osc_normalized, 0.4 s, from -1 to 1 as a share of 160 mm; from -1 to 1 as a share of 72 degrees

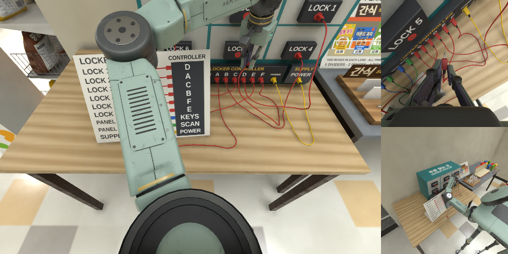R 779 -205 203, 15 -8 -99, -63 -77 -3, 12. Base. Head 0 53. Camera 230 0 561, 60 0 -80, 0 -100 0

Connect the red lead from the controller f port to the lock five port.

[0.215, 0.055, -0.057, -0.031, -0.026, 0.411, 1.00, 0.000, 0.000, 0.000, 0.000, 0.000]
